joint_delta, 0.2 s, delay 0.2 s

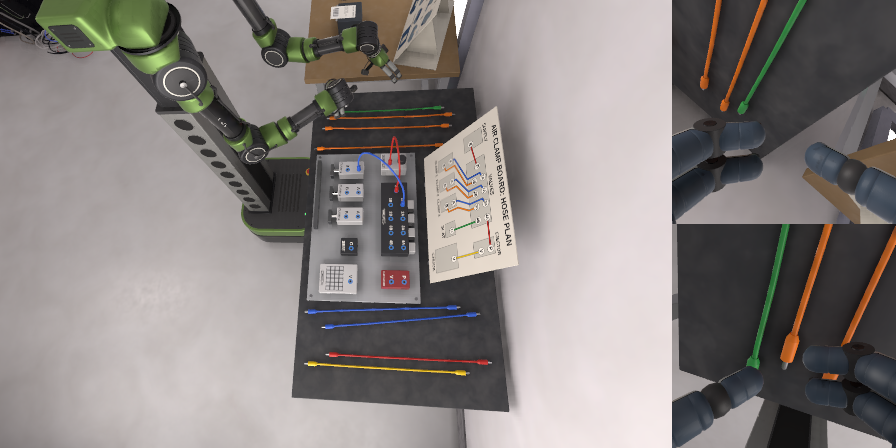R joints -30 2 99 50 -90 106, 382 79 894, -8 17 -98, 33 -92 -19, 24, tips 0 -22 129, 12 20 130, -12 20 131. L joints -7 9 98 -23 -96 -48, 616 181 931, 58 -20 -79, -37 80 -48, 24, tips 0 22 129, 12 -20 130, -12 -20 130. Torso joints 700. Base. Camera 553 -808 2014, -12 33 -94, 99 5 -11

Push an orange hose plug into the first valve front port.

R509511471437458647501t500499500i500501500m500500500 L427604291371596352501t500500500i500500500m500500500
